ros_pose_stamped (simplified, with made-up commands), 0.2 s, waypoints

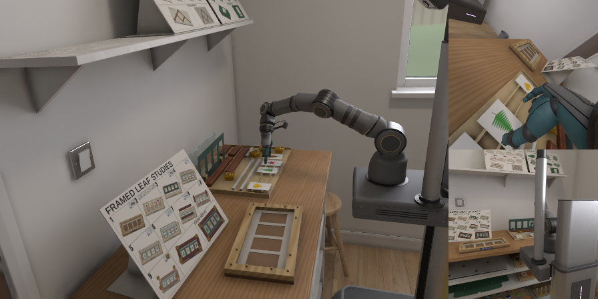R 535 -88 76, 0 0 -100, 1 100 0, 45, tips 13 0 104, 13 79 105, 5 37 62. Base. Camera 199 1364 702, 32 -88 -36, -95 -32 -7
pose: {position: {x: 0.5354, y: -0.0879, z: 0.0756}, orientation: {x: 0.004, y: 1.000, z: 0.000, w: 0.001}}
gripper: {position: 0.0452}
thumb: {thumb_x: 0.0130, thumb_y: -0.0001, thumb_z: 0.1043}
index: {index_x: 0.0131, index_y: 0.0788, index_z: 0.1049}
middle: {middle_x: 0.0051, middle_y: 0.0366, middle_z: 0.0623}
base: {forward: 0.0000, left: 0.0000, turn_left: 0.000}

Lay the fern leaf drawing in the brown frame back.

pose: {position: {x: 0.5369, y: -0.0897, z: 0.0645}, orientation: {x: 0.004, y: 1.000, z: 0.000, w: 0.001}}
gripper: {position: 0.0450}
thumb: {thumb_x: 0.0129, thumb_y: -0.0005, thumb_z: 0.1041}
index: {index_x: 0.0131, index_y: 0.0790, index_z: 0.1048}
middle: {middle_x: 0.0051, middle_y: 0.0366, middle_z: 0.0628}
